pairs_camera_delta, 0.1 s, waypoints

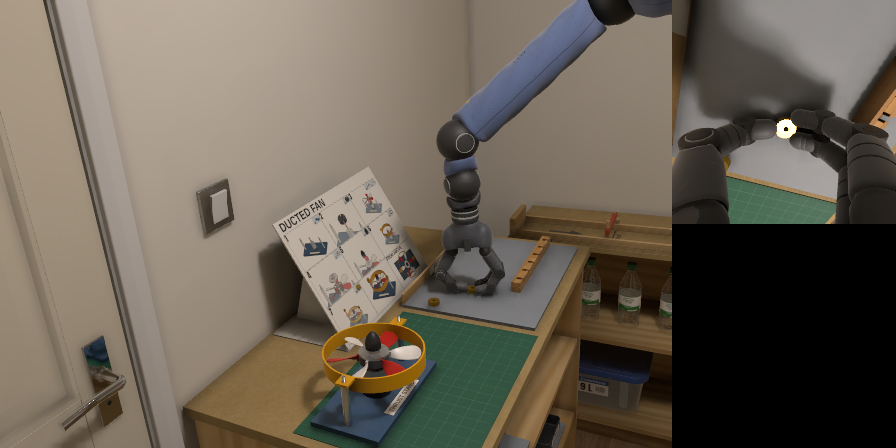R 314 155 1482, 15 93 34, 97 -8 -21, 14, tips 0 -19 157, 15 17 159, -15 18 160. Base. Camera 705, -10 -93 -35

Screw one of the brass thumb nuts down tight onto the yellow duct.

position x=+0 y=+0 z=+0 rotation rx=-0.1 ry=+0.1 rz=+0.2 grip=-14 thumb thumb_x=+0 thumb_y=+4 thumb_z=-2 index index_x=+0 index_y=-5 index_z=-2 middle middle_x=+0 middle_y=-7 middle_z=-3 | base forward=+0 left=+0 turn_left=+0.0
